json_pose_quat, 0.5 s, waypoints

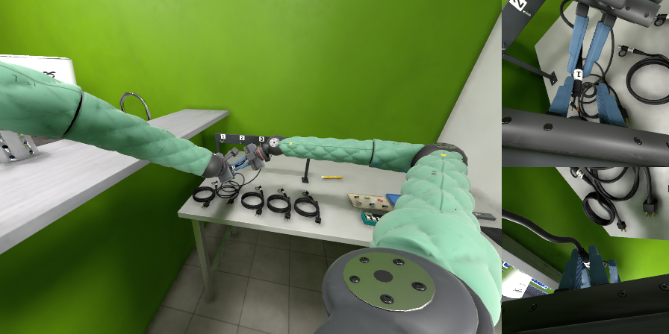R 690 -541 170, 64 56 -52, -67 10 -73, 12. L 678 -500 170, 40 -74 -53, -73 9 -68, 34. Camera 125 -74 541, 63 -63 -46, -70 -71 0
{"right": {"position": [0.690, -0.541, 0.170], "rotation": [0.486, -0.667, 0.560, -0.075], "gripper": 0.012}, "left": {"position": [0.678, -0.500, 0.170], "rotation": [0.036, 0.472, -0.738, 0.481], "gripper": 0.034}}

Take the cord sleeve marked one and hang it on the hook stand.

{"right": {"position": [0.693, -0.543, 0.173], "rotation": [0.498, -0.651, 0.567, -0.079], "gripper": 0.000}, "left": {"position": [0.663, -0.475, 0.185], "rotation": [0.037, 0.472, -0.738, 0.481], "gripper": 0.049}}
